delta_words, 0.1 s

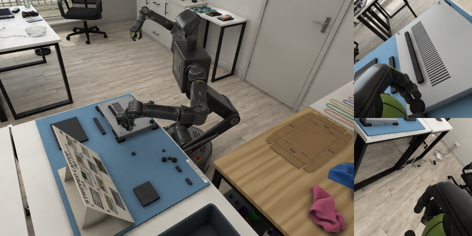R -257 748 1820, 0 100 0, -59 0 -81, 17, tips 17 24 107, 17 70 108, 7 43 74, -10 40 66, -21 39 59. L -195 860 943, 0 100 0, 66 0 -75, 19, tips 15 -29 124, 23 -63 125, 6 -64 125, -10 -42 57, -22 -42 51. Base. Camera 954, 5 64 77, 100 -7 0

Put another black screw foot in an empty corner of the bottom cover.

R left 1 down 1 tipaway 0 open 1t500500501i501499500m500500499r500500499l501500499 L left 39 down 14 away 2 cw 6 tipleft 1 close 15t502487497i499507498m501505498r500499499l501501501 B500500500
